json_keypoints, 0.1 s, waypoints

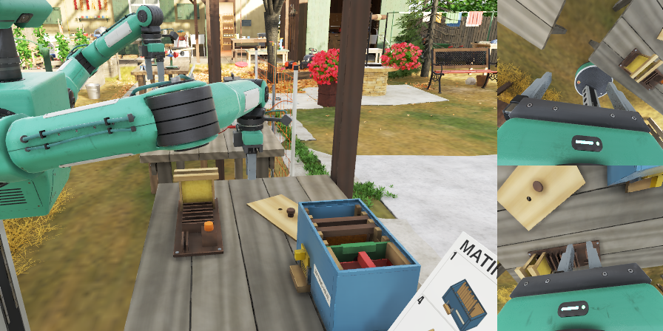R 615 -73 198, 0 -1 -100, -9 -100 1, 25. L 382 462 381, 0 0 -100, 34 -94 0, 110. Base. Camera 410 -1004 576, 20 92 -35, 98 -21 -1
{"right": {"points": [615.1, -72.0, 318.2, 616.8, -50.4, 198.1, 612.7, -95.3, 198.4]}, "left": {"points": [381.7, 462.0, 501.5, 404.0, 400.6, 381.7, 359.3, 522.6, 381.3]}, "base": [0.0, 0.0, 0.000]}

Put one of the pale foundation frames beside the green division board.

{"right": {"points": [584.0, -29.7, 317.4, 585.9, -5.1, 197.4, 581.9, -54.1, 197.3]}, "left": {"points": [381.6, 462.0, 501.2, 404.0, 400.6, 381.3, 359.2, 522.7, 381.0]}, "base": [0.0, 0.4, 0.000]}
